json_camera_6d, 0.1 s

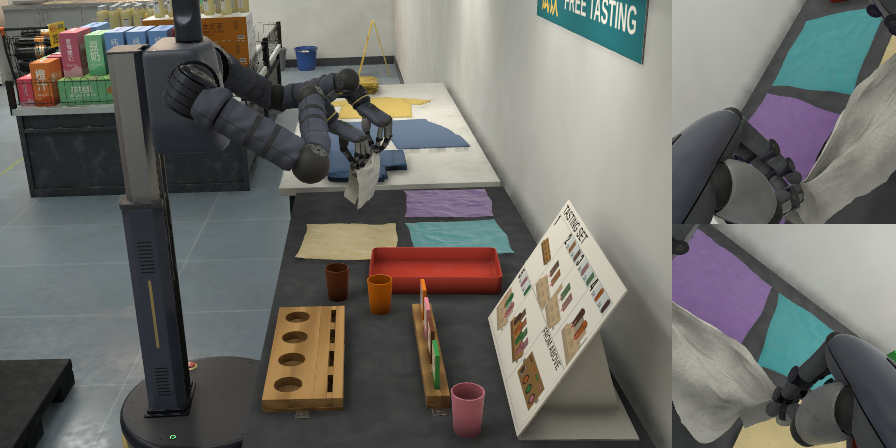R 52 -164 2217, 8 94 33, 99 -3 -16, 0, tips 11 50 119, 20 40 122, 4 55 124, -12 44 120, -28 49 109. L 121 -223 2370, 7 94 33, -79 -15 59, 0, tips 16 -34 124, 21 -48 125, 4 -48 126, -13 -47 122, -28 -49 109. Base. Camera 785, -4 -94 -35
{"right": {"position": [0.052, -0.164, 2.217], "rotation": [0.137, -0.336, 0.932, 0.987, -0.031, -0.156], "gripper": 0.000, "thumb": [0.011, 0.050, 0.119], "index": [0.020, 0.040, 0.122], "middle": [0.004, 0.055, 0.124], "ring": [-0.012, 0.044, 0.120], "little": [-0.028, 0.049, 0.109]}, "left": {"position": [0.121, -0.223, 2.370], "rotation": [-0.608, 0.306, -0.733, -0.791, -0.148, 0.594], "gripper": 0.000, "thumb": [0.016, -0.034, 0.124], "index": [0.021, -0.048, 0.125], "middle": [0.004, -0.048, 0.126], "ring": [-0.013, -0.047, 0.122], "little": [-0.028, -0.049, 0.109]}, "base": [0.000, 0.000, 0.000]}

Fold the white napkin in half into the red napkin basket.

{"right": {"position": [0.057, -0.164, 2.208], "rotation": [0.240, -0.329, 0.913, 0.967, -0.002, -0.255], "gripper": 0.000, "thumb": [0.018, 0.063, 0.112], "index": [0.019, 0.031, 0.117], "middle": [0.004, 0.051, 0.122], "ring": [-0.012, 0.044, 0.120], "little": [-0.027, 0.049, 0.109]}, "left": {"position": [0.144, -0.221, 2.353], "rotation": [-0.693, 0.291, -0.659, -0.716, -0.172, 0.676], "gripper": 0.000, "thumb": [0.017, -0.049, 0.119], "index": [0.019, -0.038, 0.120], "middle": [0.004, -0.043, 0.123], "ring": [-0.013, -0.047, 0.122], "little": [-0.028, -0.049, 0.109]}, "base": [0.000, 0.000, 0.000]}
